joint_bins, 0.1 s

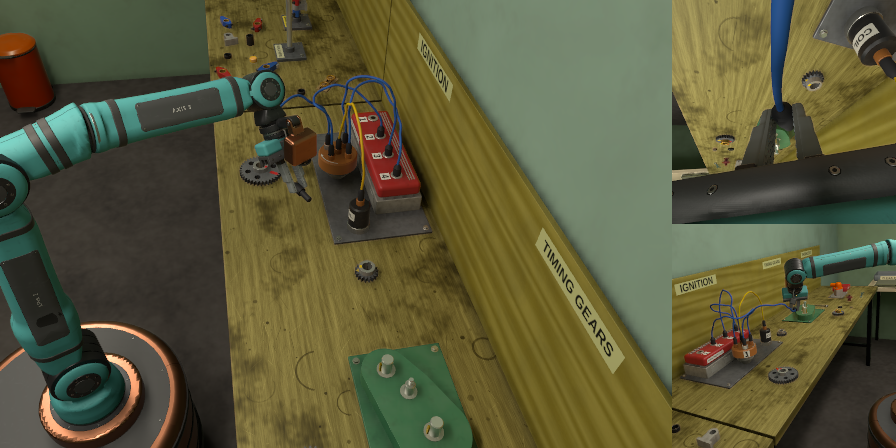R joints -25 -3 99 -33 82 89, 638 137 1028, 27 -47 -84, 86 51 0, 19. Camera 513 -836 1884, 16 69 -71, 98 -19 3

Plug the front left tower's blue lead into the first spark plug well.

126 126 127 130 123 115 0
